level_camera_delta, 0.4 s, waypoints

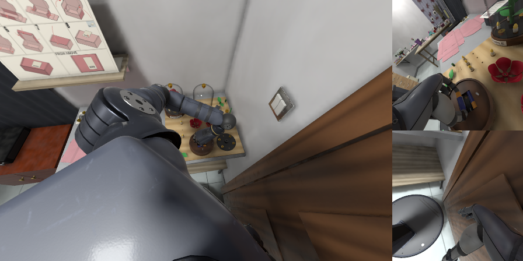R 183 730 -128, -34 90 -27, 60 43 68, 96, tips 15 -12 123, 21 106 124, 4 106 125, -13 107 122, -28 104 102. L 31 670 316, -1 100 0, 99 1 16, 29, tips 15 -16 124, 15 -76 125, 7 -45 64, -10 -42 56, -22 -42 51. Base. Head 51 60. Camera 1537, 0 87 50, 100 0 0

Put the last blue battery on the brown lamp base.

R500500500 L500504500501502500484t500488498i501512498m500500500r500501500l500500500 B500500500 E499500
